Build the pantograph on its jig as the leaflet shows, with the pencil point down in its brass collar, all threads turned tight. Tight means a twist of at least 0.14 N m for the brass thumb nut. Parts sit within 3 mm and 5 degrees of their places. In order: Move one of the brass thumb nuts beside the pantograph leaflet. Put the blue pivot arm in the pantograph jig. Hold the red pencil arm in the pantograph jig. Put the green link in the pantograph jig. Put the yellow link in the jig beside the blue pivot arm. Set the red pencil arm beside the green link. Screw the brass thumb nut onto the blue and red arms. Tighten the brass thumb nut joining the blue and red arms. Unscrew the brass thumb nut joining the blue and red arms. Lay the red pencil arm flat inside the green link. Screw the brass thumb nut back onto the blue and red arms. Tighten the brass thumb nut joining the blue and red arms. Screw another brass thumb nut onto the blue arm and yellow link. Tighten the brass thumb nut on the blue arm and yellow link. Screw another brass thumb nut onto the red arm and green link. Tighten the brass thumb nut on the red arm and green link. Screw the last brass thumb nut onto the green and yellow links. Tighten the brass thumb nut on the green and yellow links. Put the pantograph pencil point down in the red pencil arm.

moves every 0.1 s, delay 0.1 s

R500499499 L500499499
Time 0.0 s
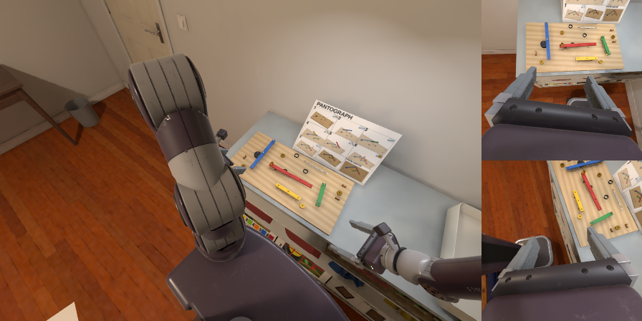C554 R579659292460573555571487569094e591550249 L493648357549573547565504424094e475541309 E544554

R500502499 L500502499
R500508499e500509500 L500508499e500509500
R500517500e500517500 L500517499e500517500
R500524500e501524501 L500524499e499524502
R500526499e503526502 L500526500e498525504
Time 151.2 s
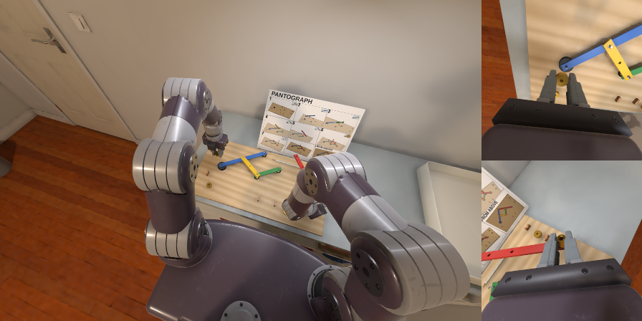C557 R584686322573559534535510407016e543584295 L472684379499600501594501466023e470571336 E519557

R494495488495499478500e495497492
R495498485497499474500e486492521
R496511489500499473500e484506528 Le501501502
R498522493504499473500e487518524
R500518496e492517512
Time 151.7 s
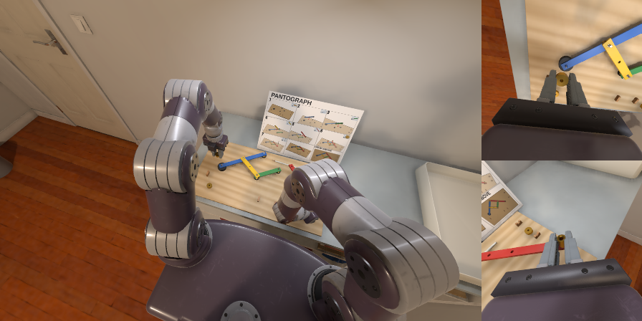C557 R581688317579556527538491408016e538587294 L472685380499600501594501466023e470573337 E519557

R501507497510498474500e497507505
R502503498e499503502
Re499502502
Re499503503
Re499503503
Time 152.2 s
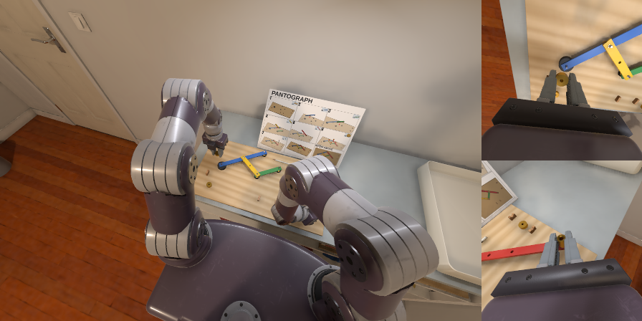C557 R580690316579556526538489408016e536589297 L472683379499600501594501466023e470571335 E519557

Re499503502
Re499503502 Le500499503
Re499501503
Re499499503
Re498500503
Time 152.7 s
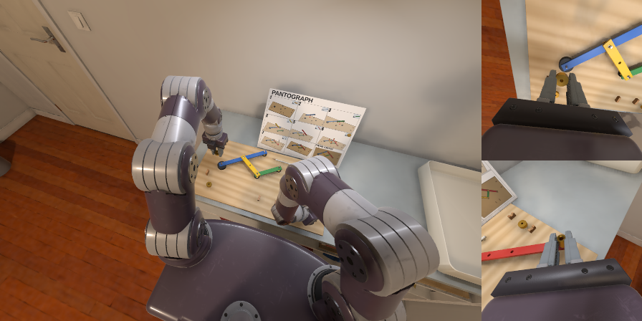C557 R581690316579556526538489408016e537589296 L472682379499600501594501466023e470570336 E519557

Re497500507
Re497500507
R500499500500500501500
R499495503498500507500
R497491507496501513500
R495488510495501517500
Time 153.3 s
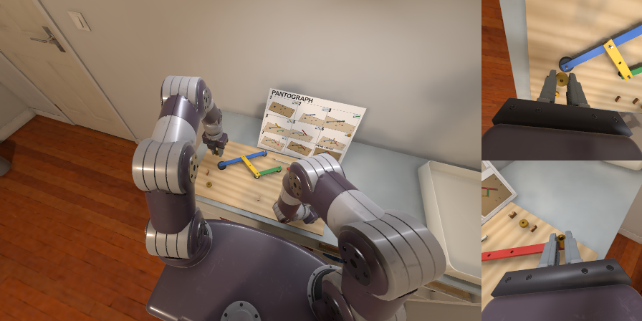C557 R580689317575561525539489409016e538587296 L472682379499600501594501466023e470570335 E519557

R495488511495501518500
R495492511495501519500
R494497512495502519500
R494501512495502519500
R494503511495501519500
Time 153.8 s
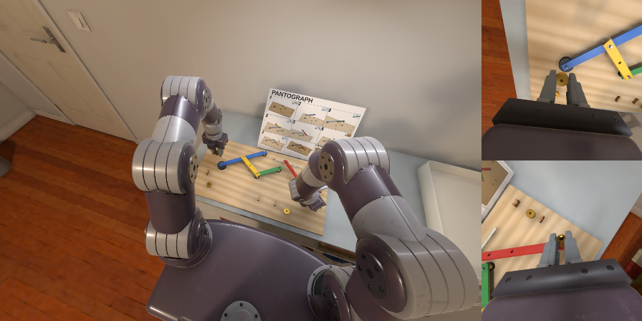C557 R577686323551584516540493409016e548571295 L472682379499600501594501466023e470570336 E519557

R494504510495501519500
R494503510495501519500
R493503510495501519500
R493503510495501518500
R494503509495501516500
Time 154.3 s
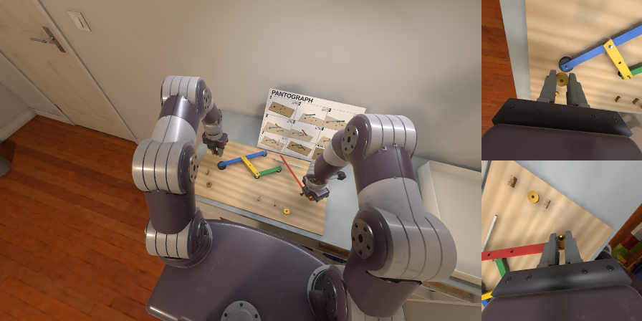C557 R573688329521598506540497408016e559566303 L472682379499600501594501466023e470570335 E519557

R496502507496501514500
R497502505497501512500
R497501503499500508500
R497500501500500505500
hold
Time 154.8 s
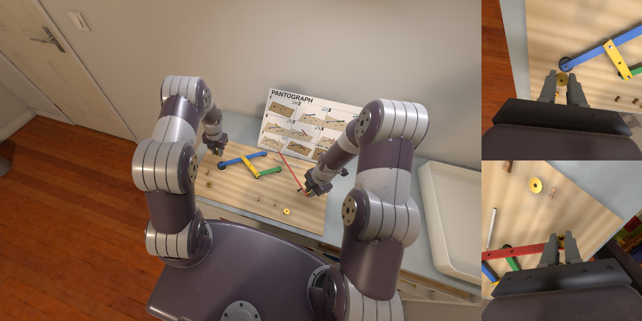C557 R571689333501600500539500408016e567565311 L471682379499600501594501466023e470570335 E519557

hold
hold
hold
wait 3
R504498513507500498500
R507496530515500497500
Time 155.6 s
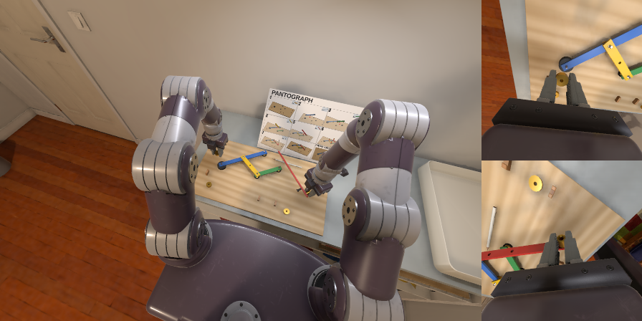C557 R571689333500600500539500408016e568565311 L471682379499600501594501466023e470570335 E519557

R510491546524500495500
R511486554529500494500
R506483552530501493500
R498484541527503492500
R487497515518506489500
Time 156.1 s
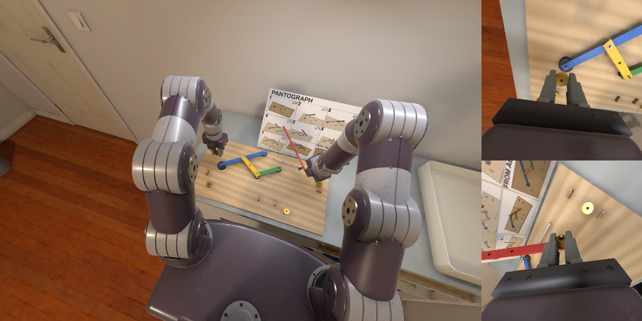C557 R574684357509590542540536415016e567565311 L471682379499600501594501466023e470570335 E519557

R481511489508508485500
R487517469501509481500
R497516460498509478500
R506511457497508476500
R511506456496507475500
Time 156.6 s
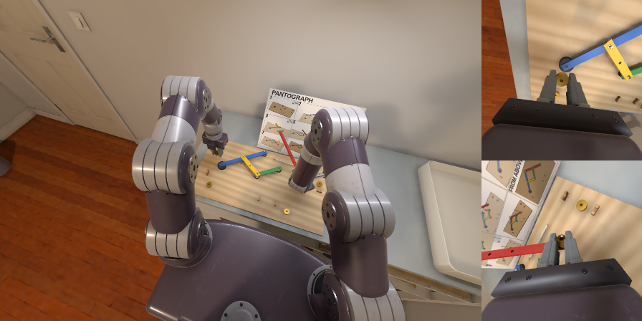C557 R570689348541578548539532414016e549574316 L472682379499600501594501466023e470570335 E519557

R513500457495505475500
R514496458494504475500
R515492459494504474500
R514489460494504474500
R513487462494503475500
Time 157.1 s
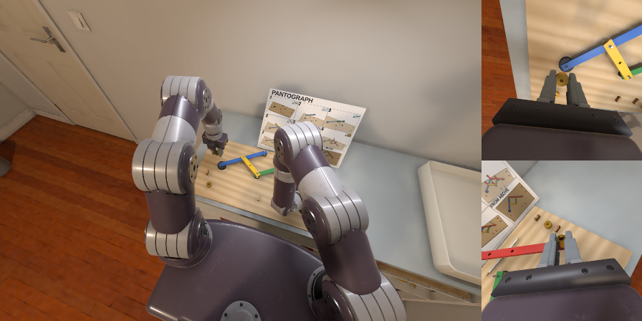C557 R577687328574555537541506409016e532586317 L472682379499600501594501466023e470570335 E519557

R512488465494502477500
R509502475496502483500
R505516487498501491500
R502517494
R501509497
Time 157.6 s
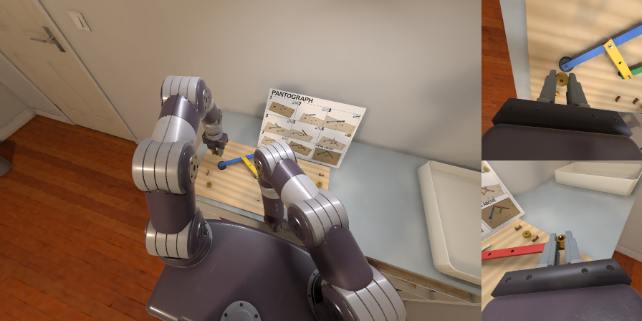C557 R582688316589534532537488408016e521602316 L472682379499600501594501466023e470570335 E519557

R500503498500500500500
hold
hold
hold
R500504501499500500500
R499508503
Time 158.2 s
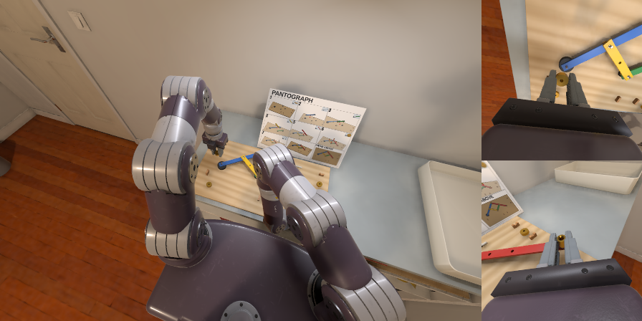C557 R581690316589534532537488408016e521605316 L472682379499600501594501466023e470570335 E519557

R499511502499500500500
R500512500
R500508499
hold
hold
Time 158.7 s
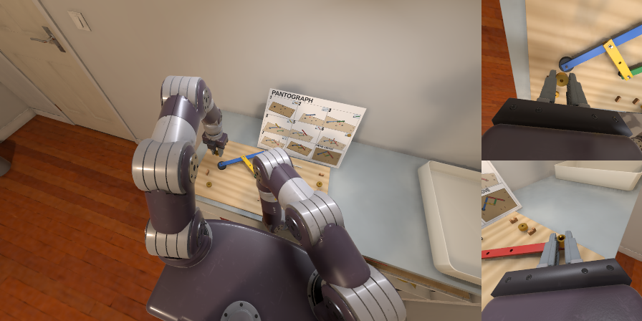C557 R581695317589534531537487408016e521610316 L472682379499600501594501466023e470570335 E519557

R501500499499500500518
hold
hold
hold
R500499498
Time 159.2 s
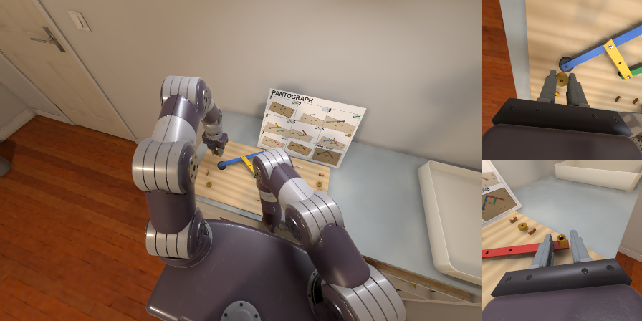C557 R581695317589534531537487408034e521610316 L472682379499600501594501466023e470570335 E519557

R500494499
R500487499
R501479499
R501475500500499501503
R499478504500496506500
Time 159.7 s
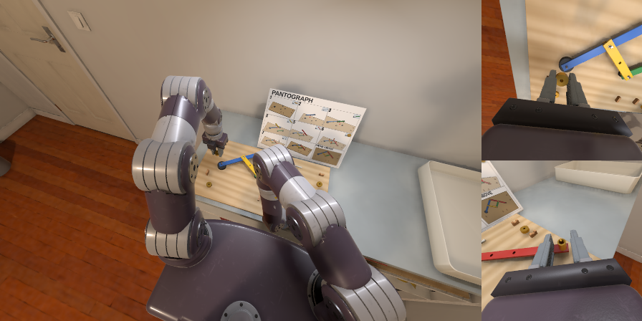C557 R581690317589534531537486408034e521605316 L472682379499600501594501466023e470570335 E519557

R497486508500491511500
R496496514500486516500
R494503517500482519503
R493505518500480520500
R492505518501478519503
